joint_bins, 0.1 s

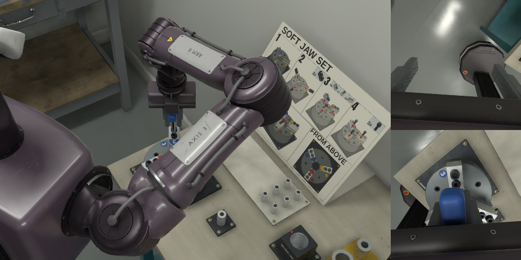R joints 117 21 -113 103 -72 21 139, 459 -62 1045, 0 0 -100, 51 -86 0, 19. L joints -25 145 26 90 -78 48 121, 496 347 1213, 0 0 -100, 0 -100 0, 110. Torso joints 778. Base. Camera -191 -500 1973, 55 31 -78, 51 -86 1

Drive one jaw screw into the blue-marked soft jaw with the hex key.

133 126 123 129 133 131 90 0 128 128 128 128 128 128 128 255 128 128 128 128
